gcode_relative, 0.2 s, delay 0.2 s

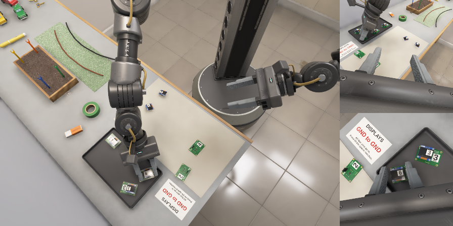R 701 -521 847, 57 15 -81, 25 -97 0, 38. L 528 -255 1015, -7 -90 -44, -97 16 -16, 63. Camera 845 -426 1556, -45 -1 -89, 5 100 -4

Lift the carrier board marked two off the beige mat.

T1 G91 G1 X-5.6 Y5.0 Z18.3 A0.2 B-1.0 C2.6 S37.9
T2 G91 G1 X1.4 Y1.7 Z-6.7 A-0.5 B1.3 C3.9 S62.7
